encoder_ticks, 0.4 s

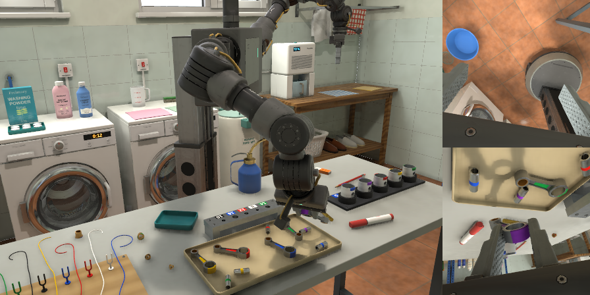R joints 90 77 -120 72 -56 50 7, 407 -559 907, 9 65 -75, -99 14 0, 29. L joints -20 135 19 107 -69 37 129, 436 480 1188, 0 0 -100, 0 -100 0, 110. Torso joints 776. Base. Camera 469 -1368 1334, -31 90 -31, 95 32 -3
3074,2925,681,2864,1408,2617,2133,29,1820,3579,2261,3260,1268,2469,3519,110,776,0,0,2048

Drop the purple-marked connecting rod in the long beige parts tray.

3026,2941,690,2815,1456,2681,2147,21,1820,3579,2261,3260,1268,2468,3519,110,776,0,0,2048
